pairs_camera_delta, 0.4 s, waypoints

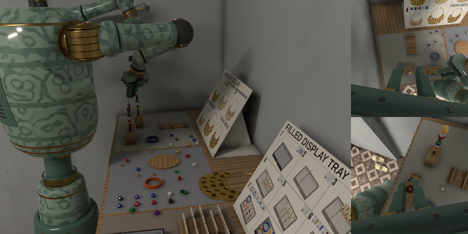R -197 -101 1520, -29 71 64, 77 -23 60, 15. L -153 -352 1616, 41 89 20, -24 32 -92, 26. Base. Camera 591, -4 -95 -32

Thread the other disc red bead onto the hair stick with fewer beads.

R: position x=-3 y=+0 z=+3 rotation rx=+0.1 ry=+0.0 rz=+0.0 grip=-2 | L: position x=+0 y=+0 z=-1 | base forward=+0 left=+0 turn_left=+0.0
